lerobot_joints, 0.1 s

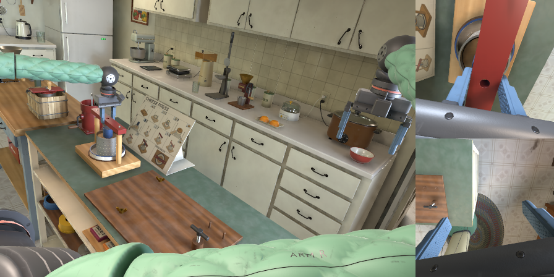R joints 140 63 -123 87 110 -103 21, 740 -572 515, 0 0 -100, 0 -100 0, 110. L joints 103 54 -107 86 97 -85 -77, 869 447 218, 0 1 -100, -96 28 0, 40. Torso joints 705. Base. Camera -30 -499 749, 83 39 -41, 48 -87 15
{"right_j1.pos": 139.7, "right_j2.pos": 62.8, "right_j3.pos": -122.6, "right_j4.pos": 87.4, "right_j5.pos": 110.0, "right_j6.pos": -103.4, "right_j7.pos": 20.7, "right_grip.pos": 100, "left_j1.pos": 103.5, "left_j2.pos": 54.4, "left_j3.pos": -106.6, "left_j4.pos": 85.7, "left_j5.pos": 97.4, "left_j6.pos": -84.9, "left_j7.pos": -76.5, "left_grip.pos": 36, "t1.pos": 705.1, "forward.pos": 0.0, "left.pos": 0.0, "turn_left.pos": 0.0}

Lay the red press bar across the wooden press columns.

{"right_j1.pos": 139.7, "right_j2.pos": 62.8, "right_j3.pos": -122.6, "right_j4.pos": 87.4, "right_j5.pos": 110.0, "right_j6.pos": -103.4, "right_j7.pos": 20.7, "right_grip.pos": 100, "left_j1.pos": 103.1, "left_j2.pos": 54.5, "left_j3.pos": -106.2, "left_j4.pos": 85.2, "left_j5.pos": 98.6, "left_j6.pos": -84.9, "left_j7.pos": -76.7, "left_grip.pos": 27, "t1.pos": 705.0, "forward.pos": 0.1, "left.pos": -0.1, "turn_left.pos": 0.0}
